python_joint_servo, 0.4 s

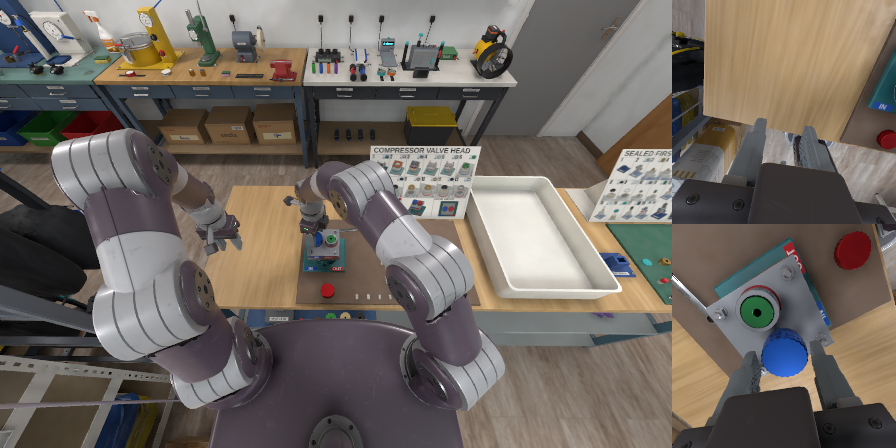R joints -33 44 25 69 0 42 143, 460 72 154, -1 -1 -100, -94 34 1, 54. L joints 22 15 31 103 1 29 -20, 388 320 216, 2 0 -100, 4 -100 0, 37. Torso joints 856. Base. Head 0 55. Camera 15 2 861, 57 0 -82, 0 -100 0
right.servo_j([-0.578, 0.768, 0.441, 1.204, 0.000, 0.736, 2.490])
right.gripper.move(0.054)
left.servo_j([0.384, 0.268, 0.544, 1.803, 0.017, 0.512, -0.357])
left.gripper.move(0.037)
torso.move(0.856)
base.move(0.000, 0.000, 0.000)
head.move(0.002, 0.960)

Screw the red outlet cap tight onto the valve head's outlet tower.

right.servo_j([-0.578, 0.741, 0.434, 1.216, 0.001, 0.759, 2.490])
head.move(0.000, 0.960)
